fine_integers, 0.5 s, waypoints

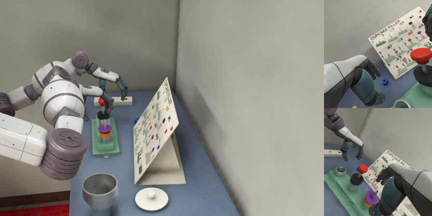R 614 153 187, 20 5 -98, 96 19 21, 79, tips 21 8 153, 33 108 155, 9 108 155. L 738 380 141, 23 -13 -97, -92 31 -25, 54, tips 21 -21 153, 34 -95 155, 9 -95 155. Base. Camera 442 -1226 914, 29 84 -45, 95 -31 3
61361,15256,18678,19044,23227,2491,7920,2130,841,15347,3334,10794,15476,919,10808,15496,73792,37982,14124,-17434,24515,-3566,5373,2108,-2097,15325,3382,-9511,15511,914,-9510,15458,0,0,0

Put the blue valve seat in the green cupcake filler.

55131,16545,15587,17884,21466,4994,7958,2139,847,15349,3331,10809,15476,916,10823,15499,83654,35227,9924,-21447,22725,-623,5391,2096,-2081,15326,3380,-9519,15508,912,-9518,15453,5,8,2
